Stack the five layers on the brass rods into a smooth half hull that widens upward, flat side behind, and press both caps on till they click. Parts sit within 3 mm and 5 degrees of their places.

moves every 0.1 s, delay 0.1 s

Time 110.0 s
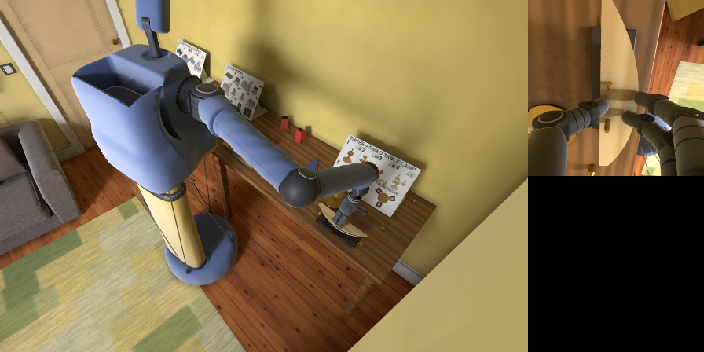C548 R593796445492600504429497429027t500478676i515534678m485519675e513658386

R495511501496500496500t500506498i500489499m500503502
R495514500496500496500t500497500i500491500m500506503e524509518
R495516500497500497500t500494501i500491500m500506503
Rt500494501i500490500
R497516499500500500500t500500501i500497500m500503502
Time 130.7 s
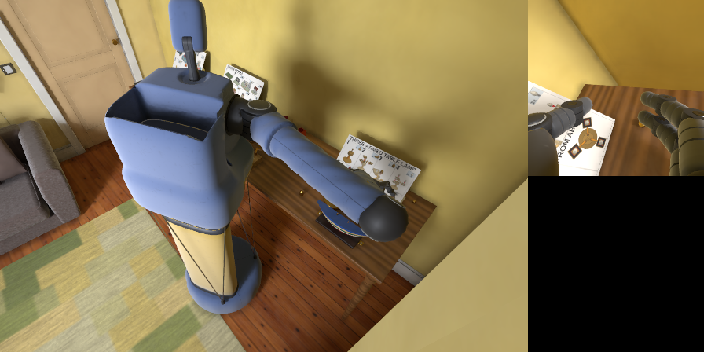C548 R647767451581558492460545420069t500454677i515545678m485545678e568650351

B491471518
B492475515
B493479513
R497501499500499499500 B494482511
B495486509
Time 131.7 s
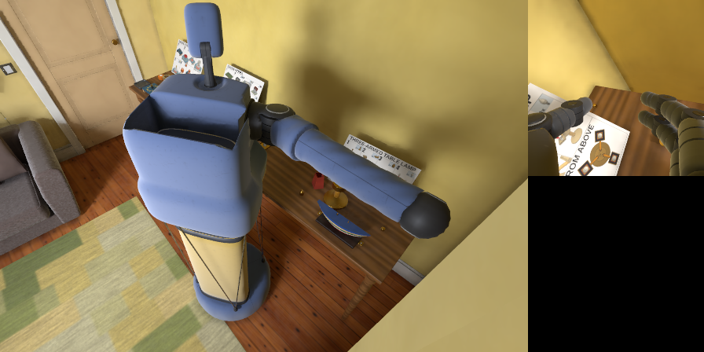C548 R660766457582558498466545417069t500454677i515545678m485545678e589649353

hold
hold
hold
hold
hold
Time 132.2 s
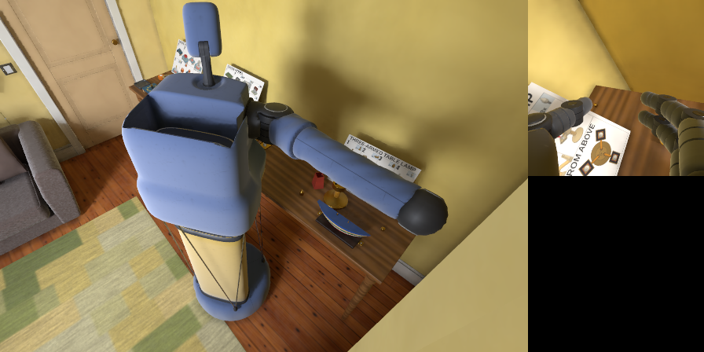C548 R660766457582558498466545417069t500454677i515545678m485545678e589648353

hold
Re507519505
R497502498e509514507
Re511512508
R497502499500500500500
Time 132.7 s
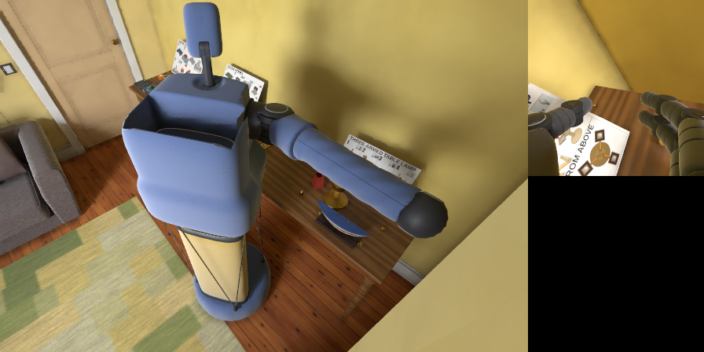C548 R660767456582558498466545417069t500454677i515545678m485545678e588648353

R497505500501500503500
R497508497501500506500e505526502
R497511495502501509500e513516511
R496517494502502515500e528500524
R495522493502503520500e535493529
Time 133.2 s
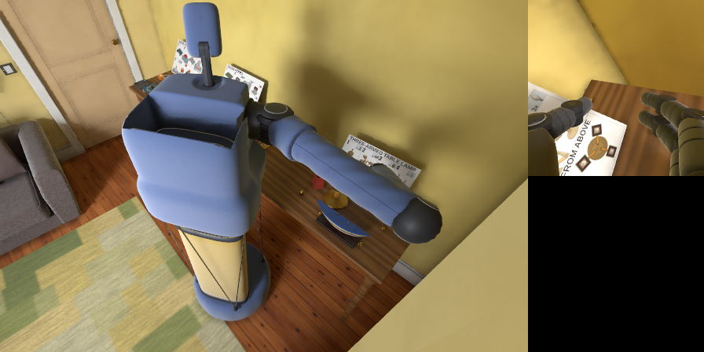C548 R659771456574568499460543419069t500454677i515545678m485545678e588653352

R494527492502504524500e533494529
R494530492502505528500e531502528
R493532492502506531500e531508529
R493533491501506532500e533511532
R493533492501506530500e536512536
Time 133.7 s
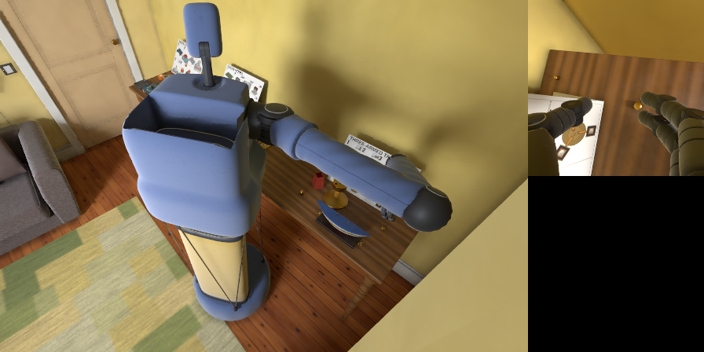C548 R656787452534594497438521424069t500454677i515545678m485545678e596651359

R494532493501505529500e539513541
R495526495501504524500e537513540
R495519496500503518500e533515537
R496510498500502511500e528511533
hold
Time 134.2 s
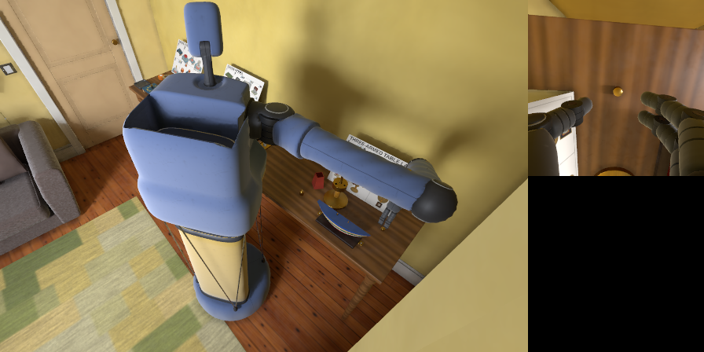C548 R653800449498600496429496429069t500454677i515545678m485545678e604654368

R497501500
hold
hold
hold
hold
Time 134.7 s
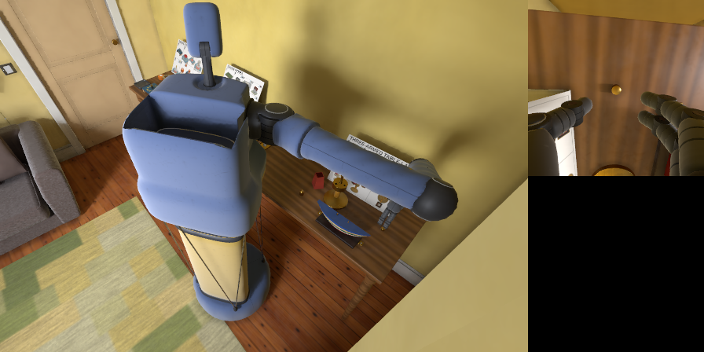C548 R653800449497600496430496429069t500454677i515545678m485545678e605654369

R499502499
hold
hold
R497500499
hold
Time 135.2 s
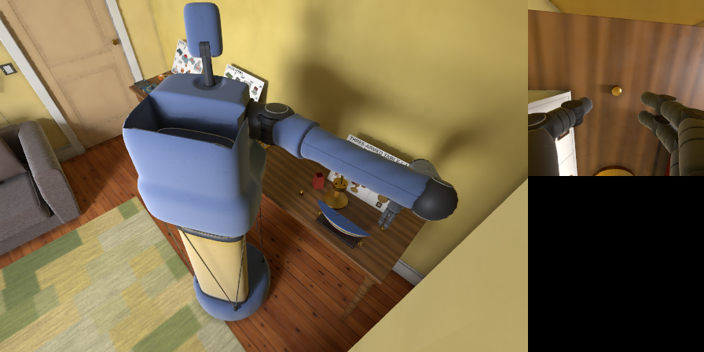C548 R653800449497600496430496429069t500454677i515545678m485545678e605654369

R498502499t500505500i500495500m500495500
R498510499t500512500i500488500m500488500
R498520499t500512500i500488500m500488500
R499529499t500512500i500488500m500488500e525515531
R499532498t500501500i500499500m500499500e525517532
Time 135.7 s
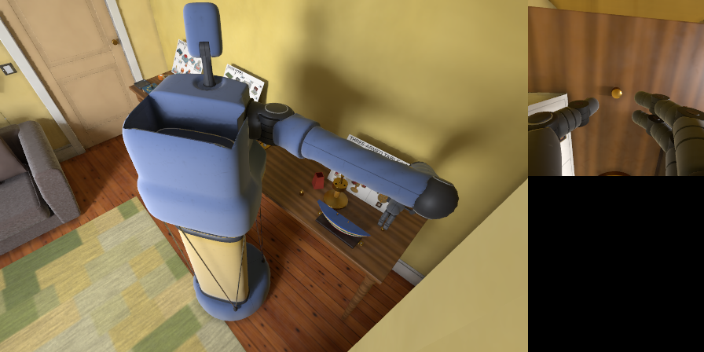C548 R654807449497600496430495429044t500466677i515533678m485532678e607656372

R499526498t500506499i500495499m500496499
R497519498t500504500i500495500m500496500
R497514498t500505500i500495500
R498511499i500496500m500496500
R497507499t500506499i500496499m500496499
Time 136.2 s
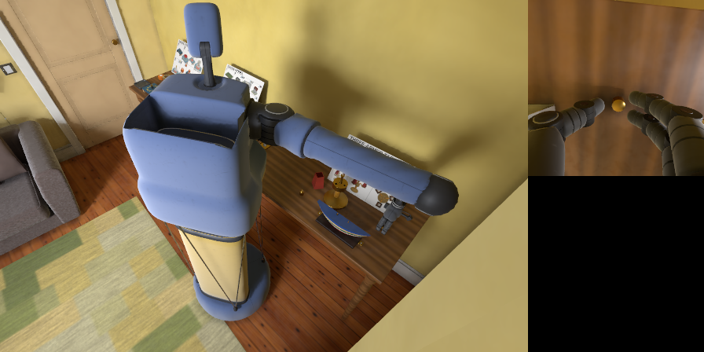C548 R654817448497600496430495429033t500472676i515527678m485527678e611658376

Rt500501500i500499500m500499500
Rt500505499i500496499m500496499
Rt500498501i500501501m500500501
Rt500503501i500496501m500497501
R498500499t500503501m500497501
Rt500504501i500494500m500495500
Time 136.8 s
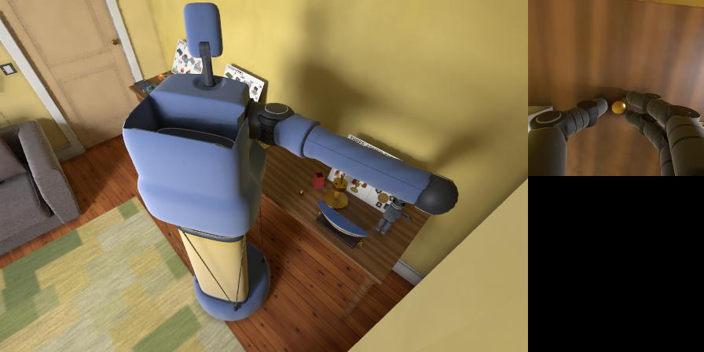C548 R654818448497600497430496429025t500476677i515523679m485524678e610658376

R497501500t500505500i500494500m500494500
R497502500t500506500i500494500m500494500
Rt500506500i500494500m500494500
Rt500505500i500494500m500494500
Rt500501500i500497500m500499500
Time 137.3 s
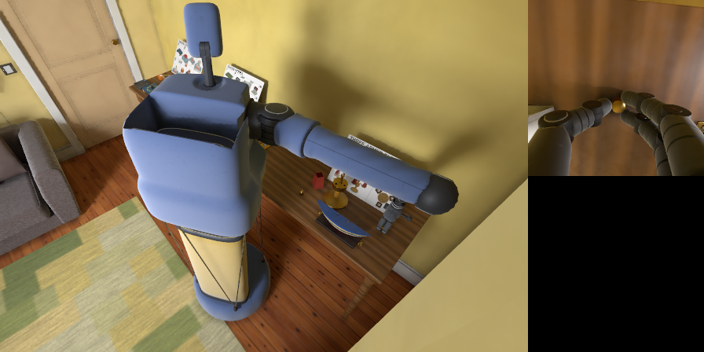C548 R654817449498600497430496429010t500483677i515515679m485516679e611658376

Rt500504498i500497498m500497498
Rt500508496i500494497m500494497
Rt500511495i500493496m500492496
Rm500493497
Ri500494498
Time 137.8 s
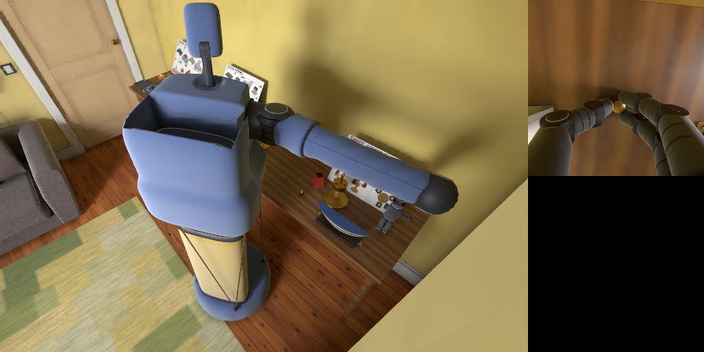C548 R654818448497600497430496429007t500485676i515513677m485515678e611658376

Rm500493498
hold
R497499499
R497498499
R497495500e512509518
R497491500
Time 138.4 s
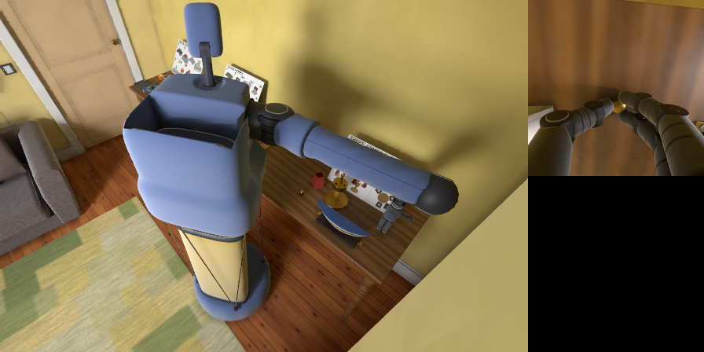C548 R654817448497600496430496429007t500485676i515513678m485515678e610658375

R497488500
R497486499
R498487499
R498489499
R497494500
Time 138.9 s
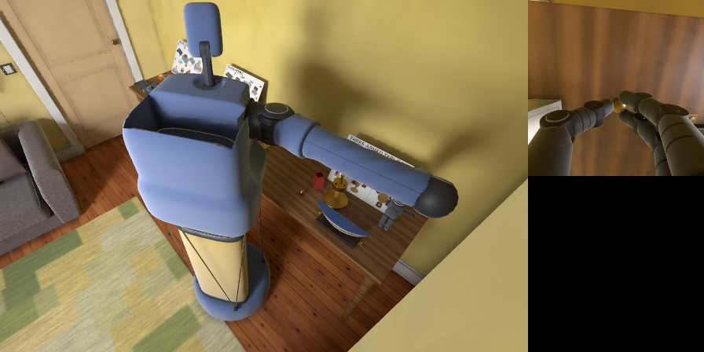C548 R654810448497600497430496429007t500485676i515513678m485515678e608656372

hold
hold
R498501499
hold
Re518503524
Re520497527
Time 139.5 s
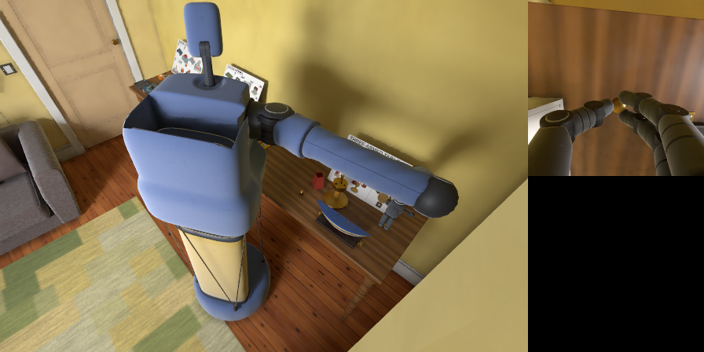C548 R654809448497600496430496429007t500485676i515513678m485515678e608655373

Re522494530
Re521495529
Re522494531
Re521497530
Rt500509497i500495498m500492497e520497529
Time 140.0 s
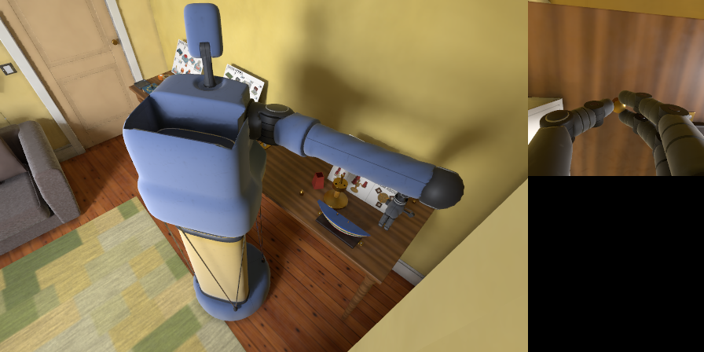C548 R654809448497600496430495429007t500485676i515513678m485515678e611648377

Re521499531
Re520499530
Re520498531
Re519502529
R498500499e519503529
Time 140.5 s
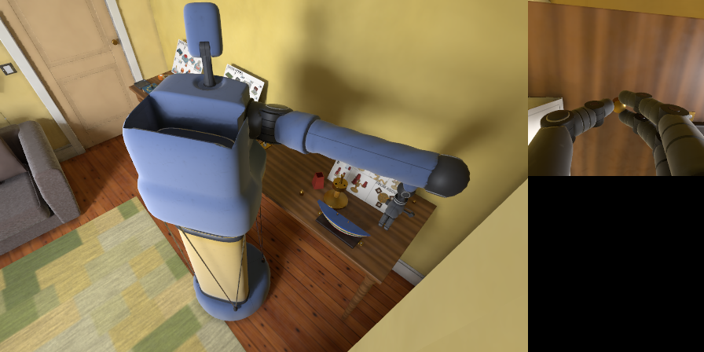C548 R654809448497600496430495429006t500485676i515513678m485515678e614641382

Re519501530
Re519504530
Re518504529
Re518505529
Re518507529
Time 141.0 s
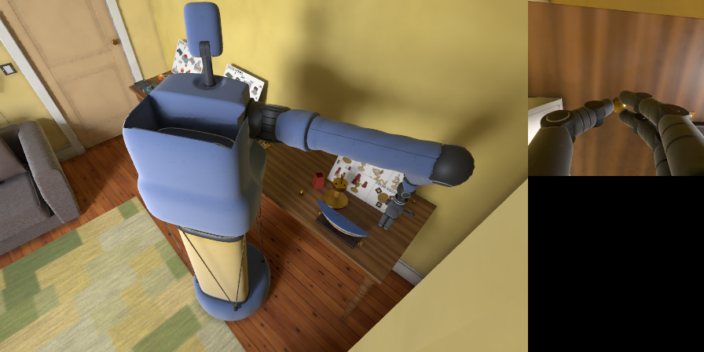C548 R654809448497600496430495429006t500485676i515513678m485515678e616636388

Re517508527
Re517507528
Re517506529
hold
Re516510526
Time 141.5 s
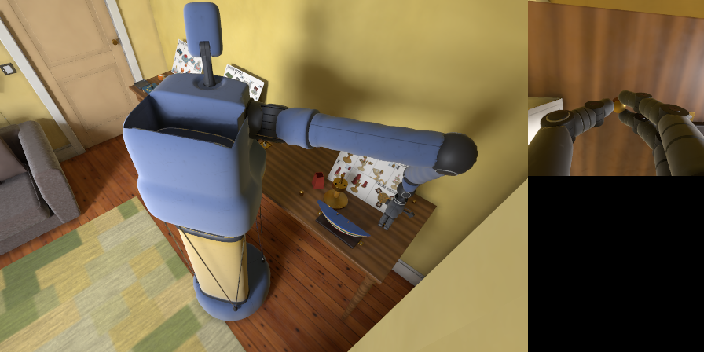C548 R654809448497600496430495429006t500485676i515513678m485515678e618631393

R498500499e516510527
Re516510527
Re515512525
Re515512525
Re515513525
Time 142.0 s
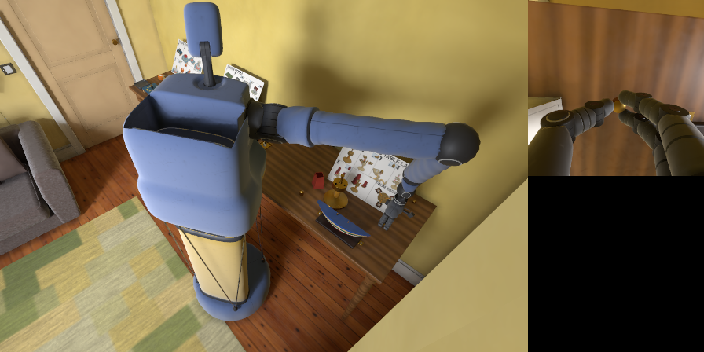C548 R654809449497600496430496429006t500485676i515513678m485515678e620627399

Re515513525
Re515514525
hold
Re514516523
hold
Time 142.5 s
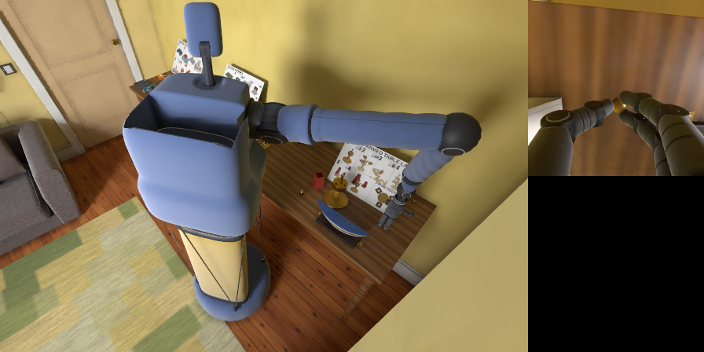C548 R654809449497600496430495429006t500485676i515513678m485515678e622623405

Re514515524
R499500499
R498500498500500500500e513516521
Re513517521
R499500498e513517522
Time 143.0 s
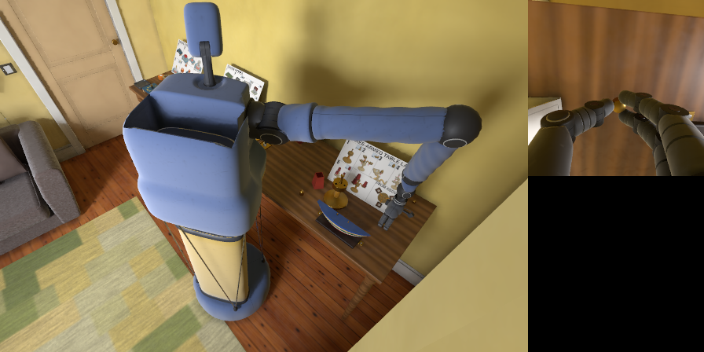C548 R653809449497600496430495429006t500485676i515513678m485515678e623620411

Re512518519
Re512518518
Re512519518
Re512519518
Re511519516
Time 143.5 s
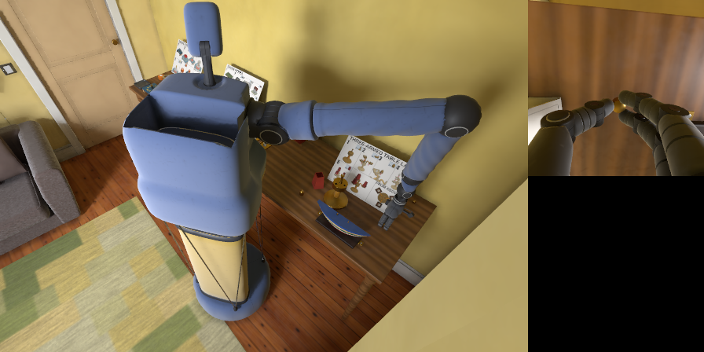C548 R654809449497600497429495429006t500485676i515513678m485515678e625617418

Rm500491496e511519516
Re511520516
Re511520516
Re511520516
Re511521516
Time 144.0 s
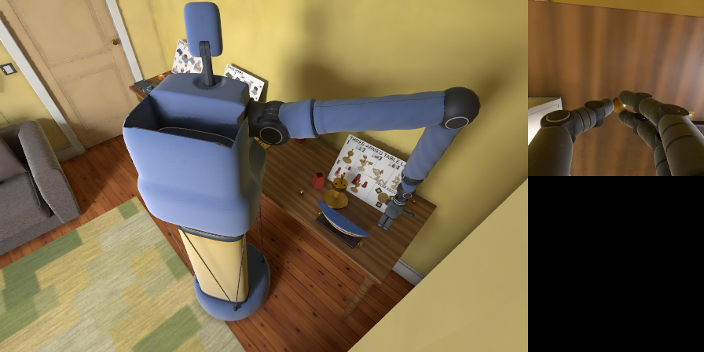C548 R654809448497600496429495429006t500485676i515513678m485515678e626614425

Re510521514
Re510521513
Re510521513
R499500498e510521514
R499500498500500500500e510522513
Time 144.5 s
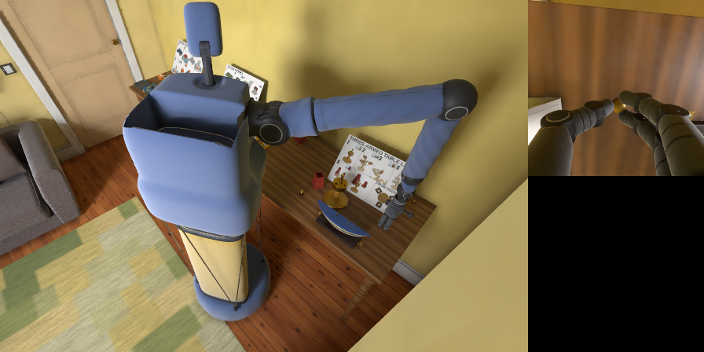C548 R654809449497600497429495429006t500485676i515513678m485515678e627613432

Re510522514
Re510523513
Re510524513
R498500499e509522511
Re509522511
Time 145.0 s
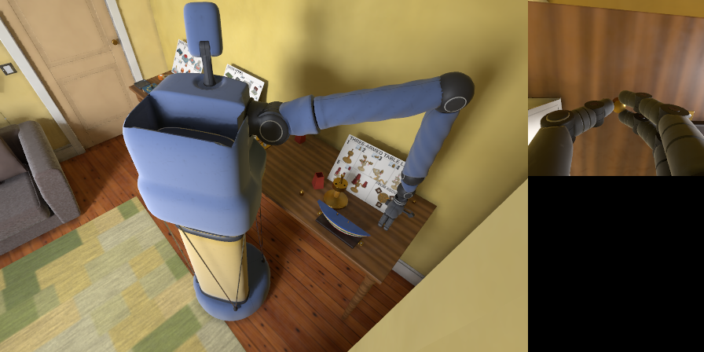C548 R654809448497600496429495430006t500485676i515513678m485515678e628611440

Re509522511
Re509522511
Re509522511
Re509522511
Re509523512
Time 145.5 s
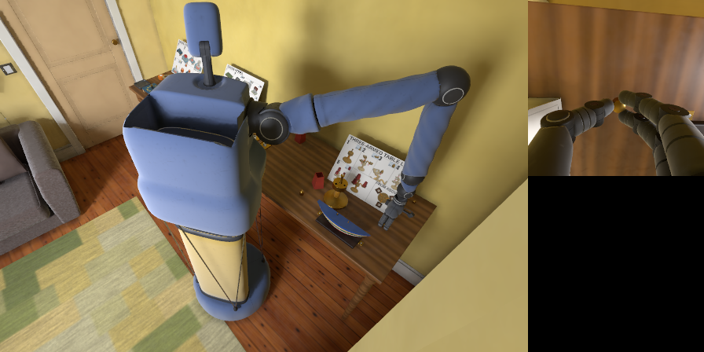C548 R654809448497600496429495430006t500485676i515513678m485515678e629611448

Re508521510
Re508522511
Re508522511
R491495497
R482487494
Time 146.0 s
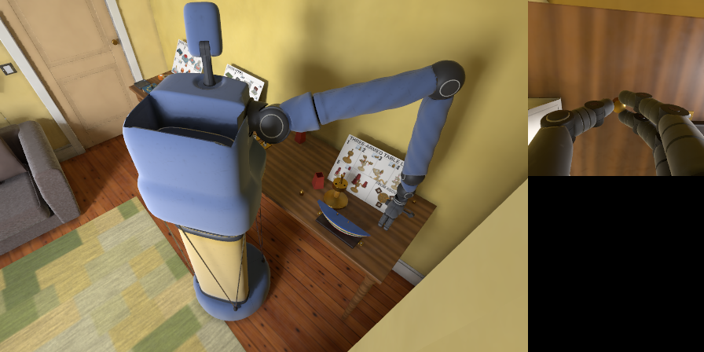C548 R654809448497600496429495429006t500485676i515513678m485515678e629610456

R469477492
R459469490e495487509
R450464490e493483511
R445463491e492482510
R442467496e492484508
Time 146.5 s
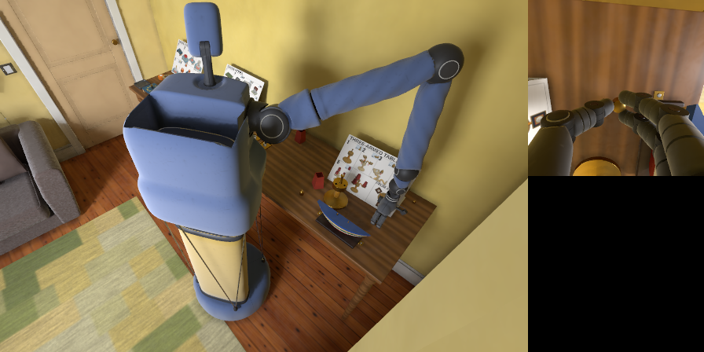C548 R635794444498600496429496430006t500485676i515513678m485514678e622594462

R440472501e493488507
R438478507e495493507
R437484513e499498508
R438492521e503506508
R440498527e508513509
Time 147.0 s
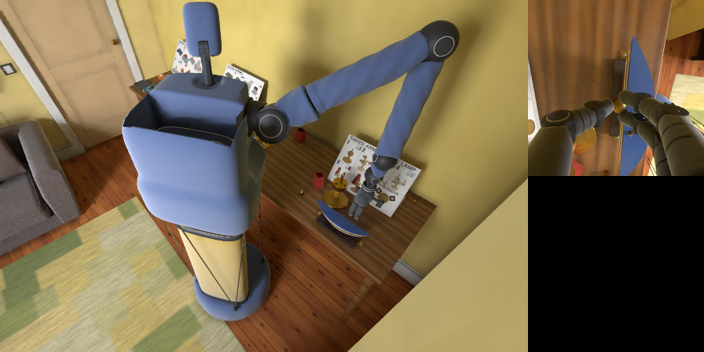C548 R604782448498600496429496429006t500485676i515513678m485514677e617586466

R444504530e512521509
R450508531e514527511
R460509526e513527520
R472508519e509523530
R481505510500500502500e505514526
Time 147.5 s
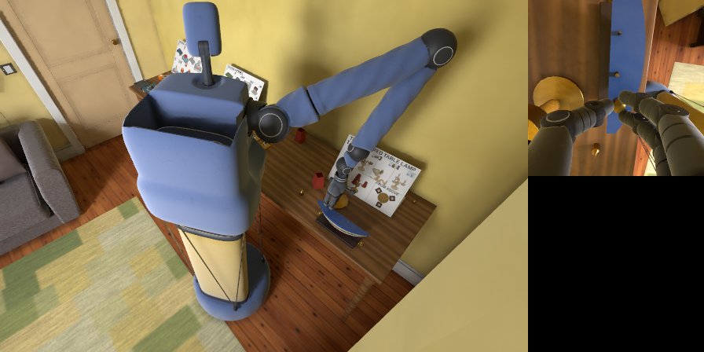C548 R581785464499600496429496429006t500485676i515513678m485514677e622596473

R483501503e502507514
Re500502506
hold
hold
R492498493
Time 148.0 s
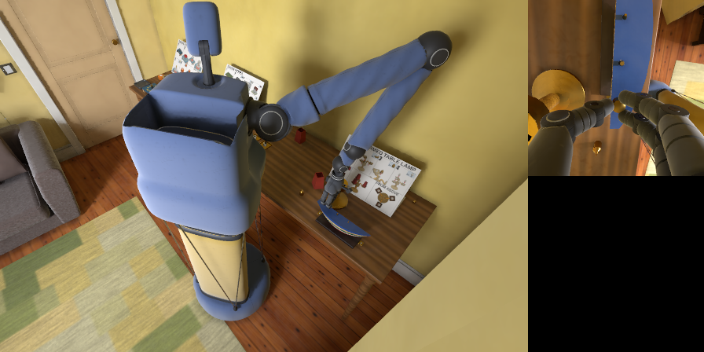C548 R579786466498600496429496429006t500485676i515513678m485514677e622597475

R499499488
R510501482t500509496i500496499m500493498
R521503478e500500497
R527506479e501502498
R521506483e502505499
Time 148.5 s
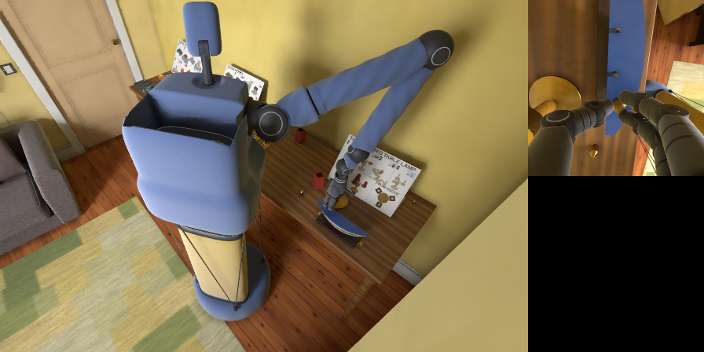C548 R585786459496600496429494429006t500486676i515514678m485515678e622595472

R513506489500499499500e503509500
R506506493e505510501
Re504511502
R499502497500500499500
hold
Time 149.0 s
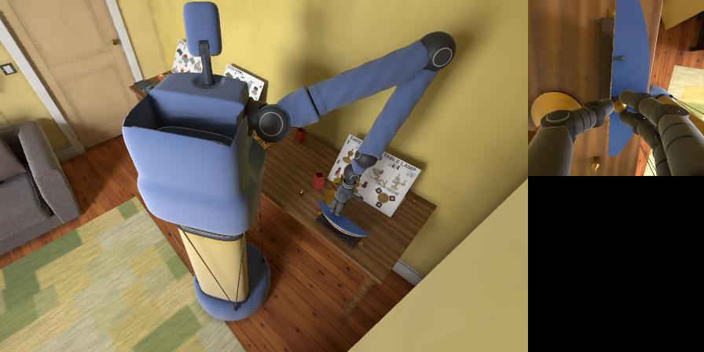C548 R590788455496600496430495429006t500486676i515514678m485515678e622596471

hold
hold
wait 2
R499501497
hold
hold
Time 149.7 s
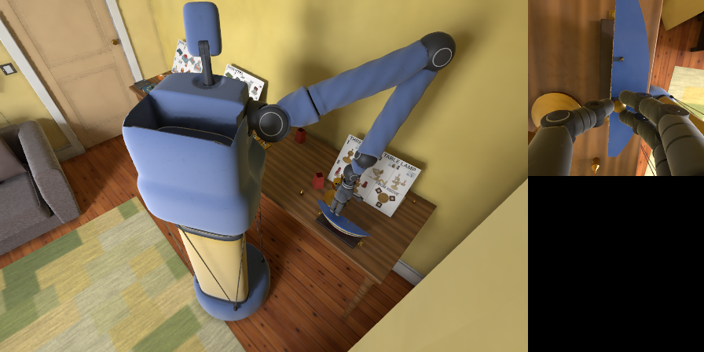C548 R590788455497600496430495429006t500486676i515514678m485515678e622596470

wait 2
R498502498i500494498m500492497
R498503498
R498505498
R498505498
R498505498
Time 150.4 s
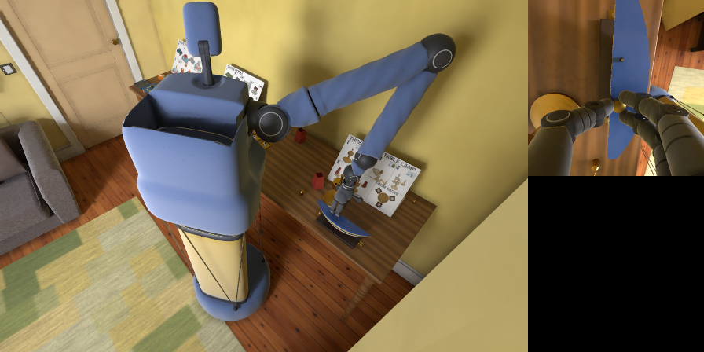C548 R590790455497600496430495429006t500486676i515513678m485515678e623598470

R498503499
R498502499
hold
hold
Rt500504498i500497499m500496498
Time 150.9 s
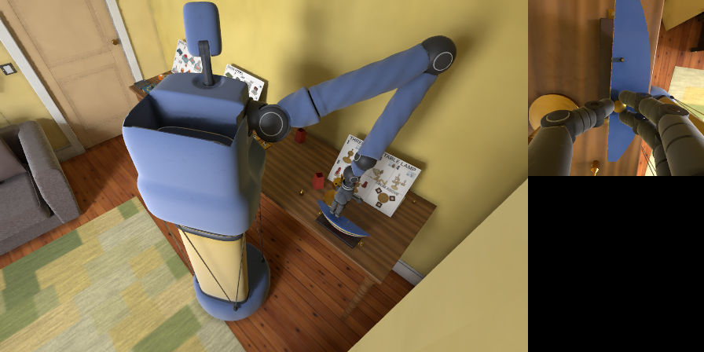C548 R590790455497600496430495429006t500486676i515513678m485515678e624599469

Rt500499500i500499500m500499500
Rt500498500i500502500m500502500
Rt500498500i500503500m500503500
Rt500497500i500504500m500504500
Rt500492500i500509500m500508500
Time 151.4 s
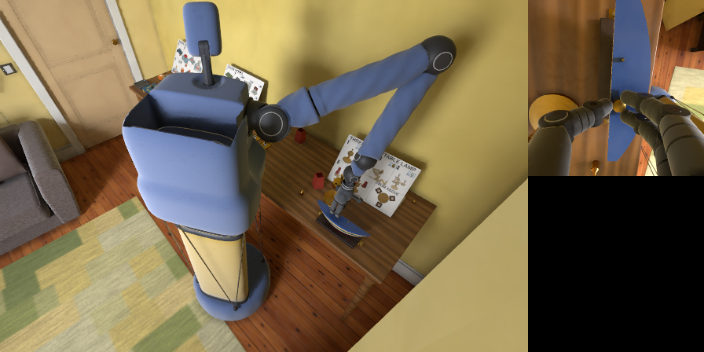C548 R590790455497600496430495429012t500483676i515516678m485518678e624599469

Ri500509500m500508500
Rm500504500
Rt500498500i500502500
Rm500499500
R498499498i500499500
R498494498
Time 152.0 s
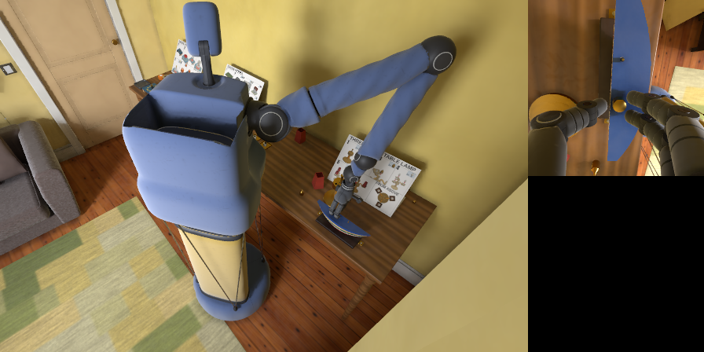C548 R590790455497600496430495429026t500476676i515525678m485524678e623598469

R496490497501500499500
R494488494503500498500
R493491492503500498500
R495496494
hold
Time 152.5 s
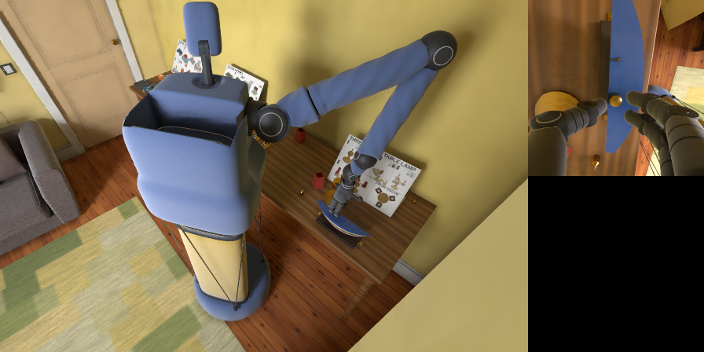C548 R589785453499600498429498429026t500476676i515524678m485524678e621594468

hold
hold
Rt500503500i500495500m500496500
Rt500504500i500494500m500495500
Rt500504500i500494500m500495500
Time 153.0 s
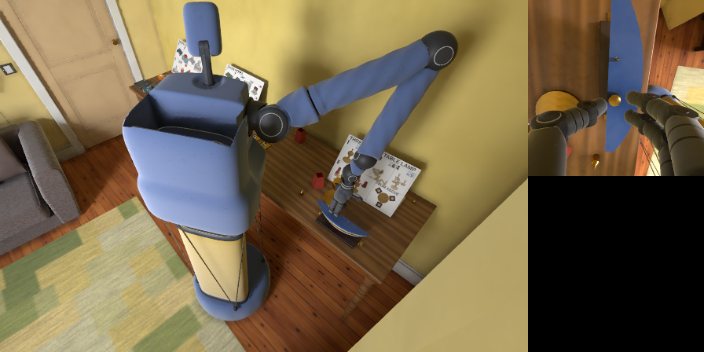C548 R589785454499600499430498429023t500477676i515522678m485522678e622594468

Rt500504501i500494500m500495500
Rt500504501i500494500m500495500
Rt500505500i500494500m500495500
Rt500506500i500494500m500495500
Rt500506500i500494500m500495500
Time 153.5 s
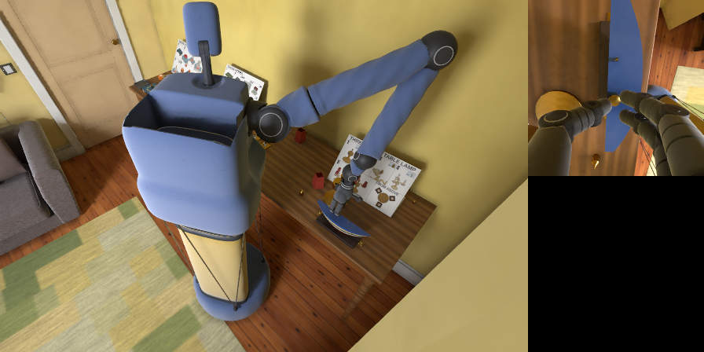C548 R589785454499600499429498429008t500484677i515513679m485514678e622594468

Rt500505500i500495500m500495500
Rt500505500m500495500
Rt500505498i500496498m500497499
R498503498t500514494i500489495m500490496
R498506498t500521489i500483492m500484492
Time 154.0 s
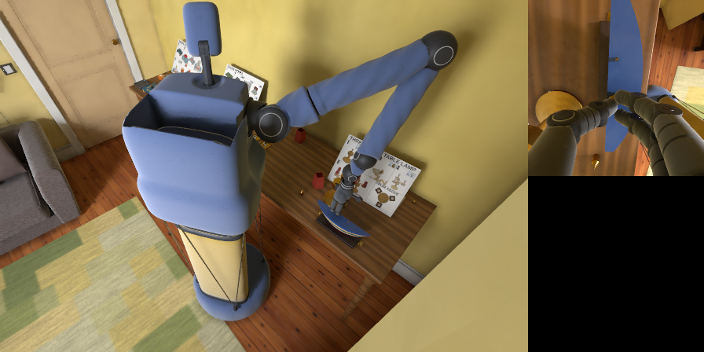C548 R589785454499600499430498429000t500492676i515506678m485508678e622595468

R498509497t500527483i500478488m500478488
R498510497t500522487i500482490m500483491e507515504
R498510498t500523486i500481490m500482491
R497512498t500523486i500479489m500481490
R497512497
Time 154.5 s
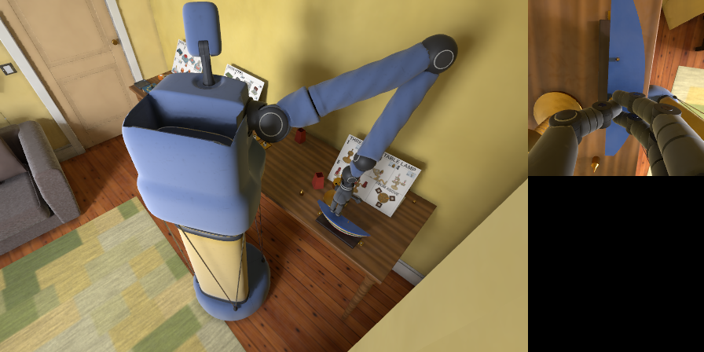C548 R589788454500600499429499429000t500497673i515504677m485504676e623597467

hold
hold
R497503497t500518490i500483491m500484492
R496495497t500502497i500498496m500498497
R497493497t500483502i500515500m500515501
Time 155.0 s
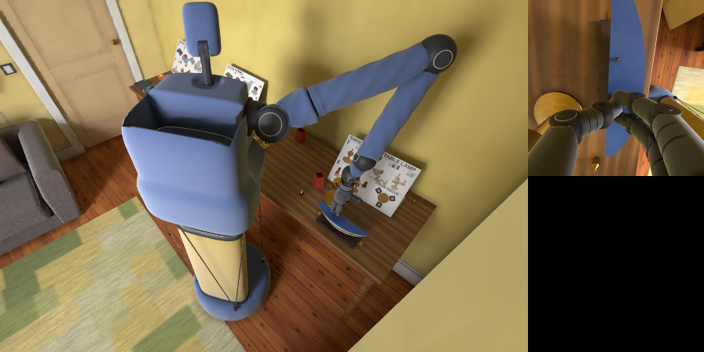C548 R589787454499600499429499429000t500496673i515504676m485505676e623596467

Rt500477503i500519502m500520502
R500499501499500501500i500519503m500518503
R502502504498500502500
R502506503498500502500
R500511501
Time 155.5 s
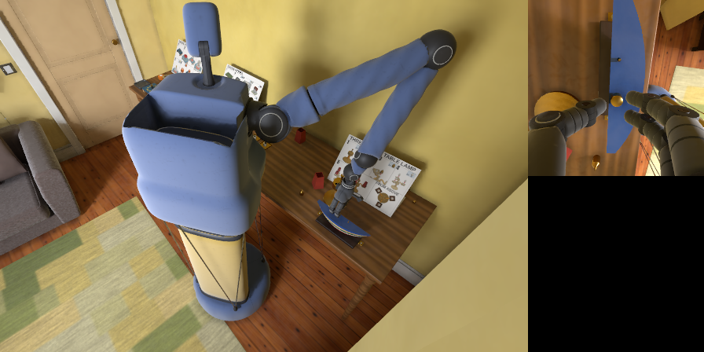C548 R590787455497600496429496429028t500474676i515525678m485524678e621595470

R499512498
R499510497
R498505497
Re503509506
hold
